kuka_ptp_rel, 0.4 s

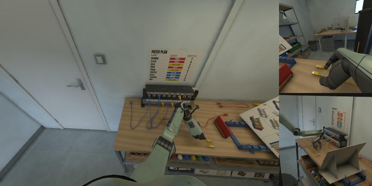R joints 76 39 58 -55 -109 153, 24 -639 66, -50 -47 -73, -69 73 0, 17, tips 19 31 149, 20 81 150, 8 52 90, -14 48 79. Torso joints 644. Base. Head -43 41. Camera 92 -58 782, 55 -51 -66, -68 -74 0

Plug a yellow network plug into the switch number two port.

PTP_REL {A1 0.11, A2 0.54, A3 -1.73, A4 0.43, A5 0.14, A6 1.18}
GRIP(17.0)
